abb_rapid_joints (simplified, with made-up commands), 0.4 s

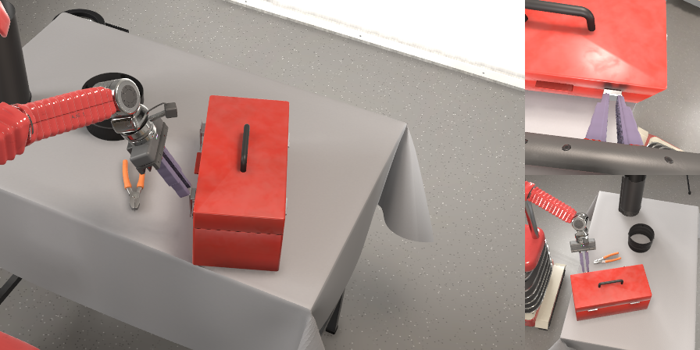R joints -79 14 96 -31 56 73, 251 566 1058, 47 18 -86, 35 -94 -1, 13. Camera 883 -652 2416, -25 68 -69, 91 40 7
MoveAbsJ [-78.9,14.1,96.2,-30.9,56.5,73.1], v10, fine, tool0;
g_MoveTo 12.9;

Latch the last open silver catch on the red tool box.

MoveAbsJ [-78.9,13.7,95.8,-30.7,57.3,72.6], v10, fine, tool0;
g_MoveTo 52.9;
